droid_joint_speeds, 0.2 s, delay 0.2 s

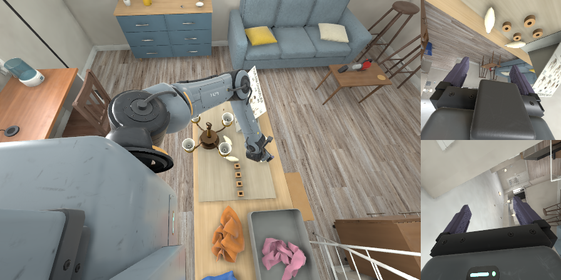R joints -20 139 -18 126 57 -50 26, 579 -395 1640, 98 -5 18, 18 24 -95, 94. L joints 66 42 -129 81 -14 -47 -31, 522 391 1018, 57 33 -75, -49 87 1, 94. Torso joints 769. Base. Head 85 63. Camera 166 62 1881, 4 44 -89, 100 -9 0

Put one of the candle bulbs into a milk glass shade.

[0.01, 0.00, 0.00, 0.00, -0.01, 0.00, 0.01, 0.00, -0.04, -0.05, 0.03, -0.11, 0.00, 0.04, -0.01, 0.00, -0.002, 0.000, 0.000, 0.00, 0.00, 0.00]
